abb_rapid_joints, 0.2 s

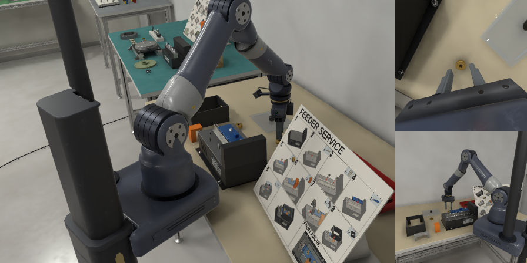R joints -2 55 78 0 47 -120, 565 22 897, -1 0 -100, 84 54 0, 41. Torso joints 582. Base. Camera -449 -792 1629, 54 69 -48, 75 -66 -10
MoveAbsJ [-2.4,54.6,78.3,0.0,47.3,-120.1], vmax, fine, tool0;
g_MoveTo 41.1;
Set_torso [581.7];
Set_base [0.0,0.0,0.0];

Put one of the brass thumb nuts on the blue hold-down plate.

MoveAbsJ [-2.4,55.0,78.7,0.0,46.2,-119.9], vmax, fine, tool0;
Set_base [0.0,0.1,0.0];
